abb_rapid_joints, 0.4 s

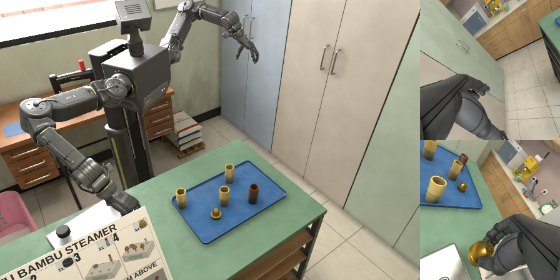R joints 47 108 -64 97 118 -39 -29, 396 -555 134, 1 0 -100, 99 17 1, 19, tips 12 22 104, 20 54 105, 6 54 105, -9 35 48, -18 35 43. L joints 26 118 -15 122 103 -55 27, 413 389 296, 0 0 -100, -100 0 0, 81, tips 13 10 103, 18 -89 104, 3 -90 105, -11 -90 102, -24 -88 86. Torso joints 732. Base. Camera 915 -991 929, -36 70 -62, 89 45 -2
T_ROB_R: MoveAbsJ [47.3,107.8,-64.0,97.3,118.3,-39.1,-29.5], vmax, fine, tool0;
T_ROB_R: g_MoveTo 19.2;
T_ROB_R: Set_thumb [12.5,22.1,104.3];
T_ROB_R: Set_index [20.0,54.0,105.5];
T_ROB_R: Set_middle [6.0,53.7,105.3];
T_ROB_R: Set_ring [-8.6,35.0,47.6];
T_ROB_R: Set_little [-18.0,34.6,43.0];
T_ROB_L: MoveAbsJ [26.4,117.6,-14.7,121.8,102.6,-54.6,26.7], vmax, fine, tool0;
T_ROB_L: g_MoveTo 80.6;
T_ROB_L: Set_thumb [12.6,10.4,103.3];
T_ROB_L: Set_index [17.7,-89.1,104.2];
T_ROB_L: Set_middle [3.3,-89.6,105.2];
T_ROB_L: Set_ring [-10.6,-90.1,102.1];
T_ROB_L: Set_little [-23.6,-87.9,85.7];
Set_torso [731.8];
Set_base [0.0,0.0,0.0];

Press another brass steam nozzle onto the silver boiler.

T_ROB_R: MoveAbsJ [55.8,113.5,-73.9,87.3,133.0,-47.3,-50.5], vmax, fine, tool0;
T_ROB_R: g_MoveTo 4.3;
T_ROB_R: Set_thumb [15.9,52.5,91.2];
T_ROB_R: Set_index [17.3,37.9,99.7];
T_ROB_R: Set_middle [4.6,39.0,98.5];
T_ROB_R: Set_ring [-8.8,35.1,47.5];
T_ROB_R: Set_little [-17.7,34.6,42.9];
Set_base [-0.1,0.0,0.0];
